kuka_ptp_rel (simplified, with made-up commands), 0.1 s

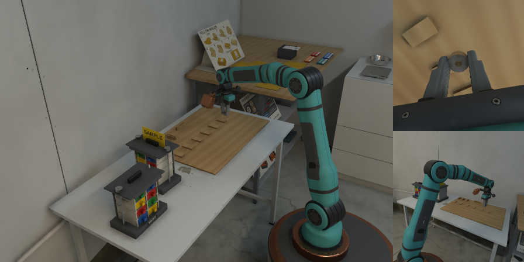R joints 44 15 93 0 71 -95, 589 -514 99, 0 -1 -100, -78 63 0, 26. Base. Camera 349 1400 1045, 18 -86 -48, -98 -20 -2

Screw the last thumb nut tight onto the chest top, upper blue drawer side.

PTP_REL {A1 -1.66, A2 -1.10, A3 0.63, A4 -0.01, A5 0.52, A6 -2.26}
GRIP(15.8)
